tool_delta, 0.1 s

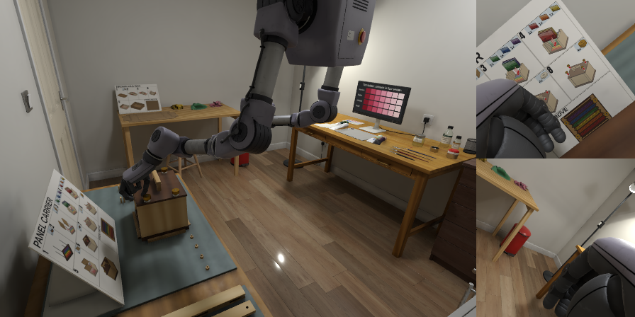R 155 438 1478, 5 95 32, 7 -32 94, 12, tips 15 34 124, 22 60 125, 5 61 126, -11 40 66, -27 38 60. L -337 479 786, 0 100 1, 92 0 40, 23, tips 18 -30 123, 22 -69 125, 5 -68 124, -12 -42 57, -28 -40 51. Base. Camera 669, 1 39 92, 100 -2 0

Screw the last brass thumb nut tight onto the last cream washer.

R499500500500500500501t500500500i500500500m500499500r500500499l500500500 L494512502500500500509t499510501i500501500m500500500r500500500l500499499 B500500500
